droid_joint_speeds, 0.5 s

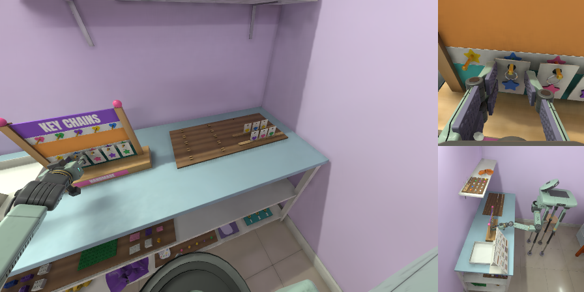R joints -96 83 90 106 135 29 138, 813 366 114, 93 14 -34, 15 -99 0, 36. Torso joints 613. Base. Head -21 42. Camera 234 -30 550, 70 -27 -66, -35 -94 0

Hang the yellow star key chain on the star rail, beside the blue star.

[-0.30, -0.01, -0.01, 0.38, 0.04, 0.09, -0.05, 0.56, 0.000, 0.000, 0.000, 0.000, 0.00, 0.00]
